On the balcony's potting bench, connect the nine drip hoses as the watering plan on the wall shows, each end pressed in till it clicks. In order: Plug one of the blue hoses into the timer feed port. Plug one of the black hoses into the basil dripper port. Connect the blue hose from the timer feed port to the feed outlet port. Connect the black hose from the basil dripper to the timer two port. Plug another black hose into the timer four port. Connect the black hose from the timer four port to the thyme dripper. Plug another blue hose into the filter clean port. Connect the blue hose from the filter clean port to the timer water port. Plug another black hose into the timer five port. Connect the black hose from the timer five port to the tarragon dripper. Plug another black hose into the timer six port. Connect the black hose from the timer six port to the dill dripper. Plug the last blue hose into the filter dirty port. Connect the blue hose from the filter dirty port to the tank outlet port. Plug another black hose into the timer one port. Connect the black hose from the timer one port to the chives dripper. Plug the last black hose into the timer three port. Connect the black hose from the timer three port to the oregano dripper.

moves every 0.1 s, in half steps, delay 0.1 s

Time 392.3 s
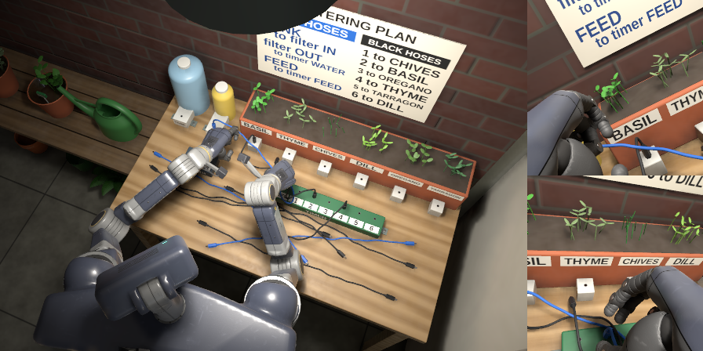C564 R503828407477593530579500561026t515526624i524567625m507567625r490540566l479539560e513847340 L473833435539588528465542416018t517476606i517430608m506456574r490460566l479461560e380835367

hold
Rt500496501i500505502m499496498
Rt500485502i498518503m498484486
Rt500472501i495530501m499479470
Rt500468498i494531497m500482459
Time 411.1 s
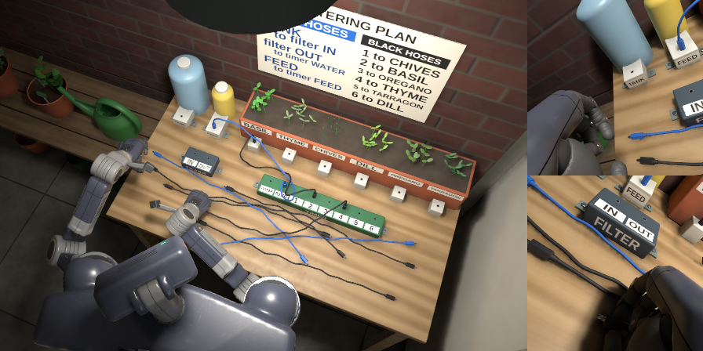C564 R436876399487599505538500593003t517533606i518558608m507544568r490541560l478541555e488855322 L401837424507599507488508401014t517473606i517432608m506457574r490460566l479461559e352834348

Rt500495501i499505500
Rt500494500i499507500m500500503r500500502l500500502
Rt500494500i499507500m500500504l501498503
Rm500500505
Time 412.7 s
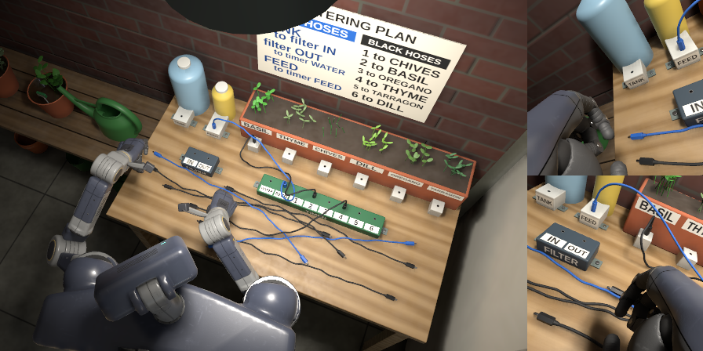C564 R459845386467594513538500593010t518529606i518565607m506543574r490541566l479539560e495858315 L401837425507599507488508401014t517473606i517432608m506457574r490460566l479461559e352834348

R552450467506500513500
R538464475505500509500
R520480487501500504500
R507492495
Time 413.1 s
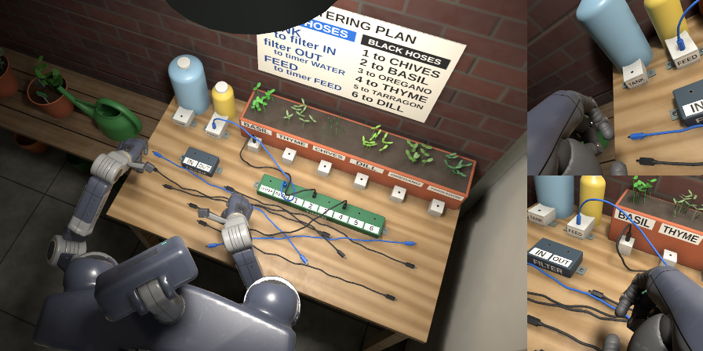C564 R467837381461590516538500593010t518529606i518565607m506543574r490541566l478539560e496859314 L401836424507599507488508401014t517473606i517432608m506457574r490460566l479461559e352834348

hold
hold
hold
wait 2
R502502498
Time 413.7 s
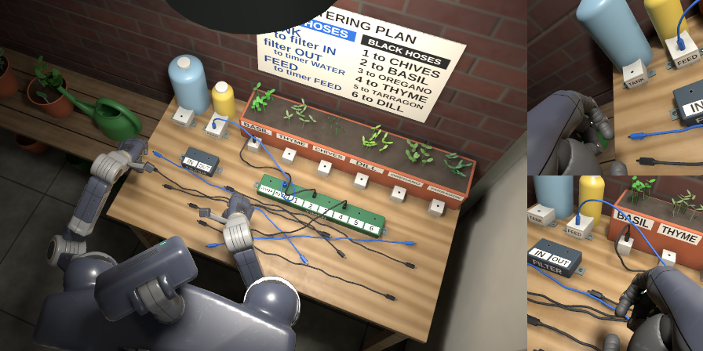C564 R468837381461591516538500593010t518529606i518565607m506543574r490541566l478539560e496858315 L401837424507599507488508401014t517473606i517432608m506457574r490460566l479461559e352834348

hold
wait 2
Rt500499502i499501503m500500501
Rt501493509i499509511m499501510
Rt500481516i500524517m498512532
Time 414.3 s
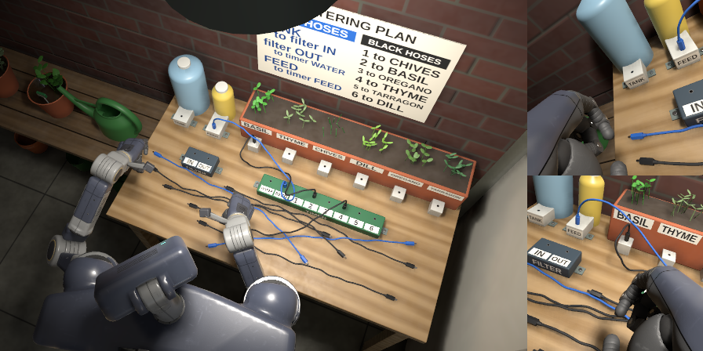C564 R468837381461591516538500593011t518528607i517566610m506543575r490541566l478539560e496859314 L401837425507599507488508401014t517473606i517432608m506457574r490460566l479461559e352834348

Rt499470516i502534513m499541547
Rt499468508i504529505m500554539
Rt498479501i506515499m502544517
Rt498490498i505505499
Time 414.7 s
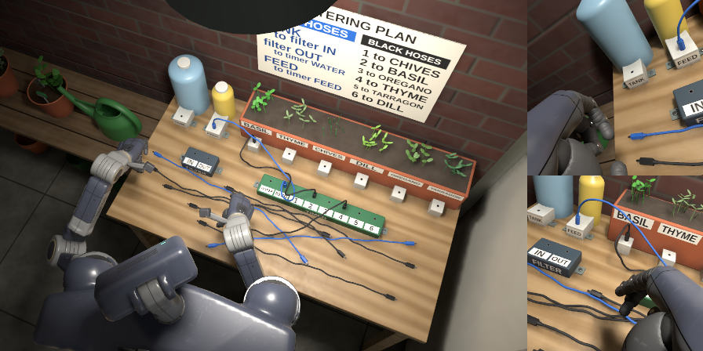C564 R468837381461591516538500593086t517495625i520604625m505588626r490541566l478539560e496859314 L401837425507599507488508401014t517473606i517432608m506457574r490460566l479461559e352834348

Rt498496498m501513499
Rt499497499
hold
Rt500499500
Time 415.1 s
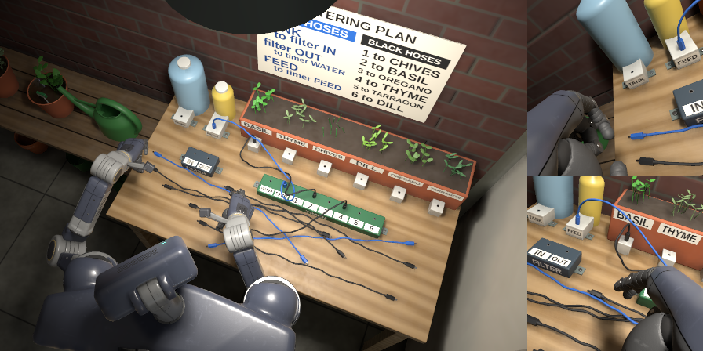C564 R468837381461591516538500593096t515488623i524606624m507606625r490541566l478539560e496859314 L401837425507599507488508401014t517473606i517432608m506457574r490460566l479461559e352834348

hold
R500498498
R498494500502500502500
R491486503503500505500
R485474508507498507500e505494523
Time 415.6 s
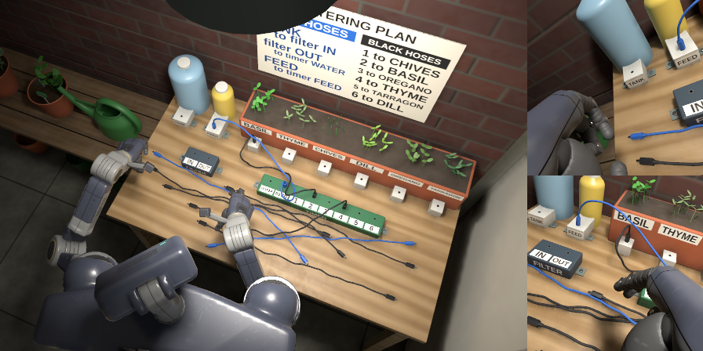C564 R467836381460590516538500593096t515487623i524606624m507606625r490541566l478539560e496858315 L401837425507599507488508401014t517473606i517432608m506457574r490460566l479461559e352834348

R478466511510498512500e512492530
R476458512512498514500e513490536
R472450512514496514500e513488545
R470446510516494513500e521484548
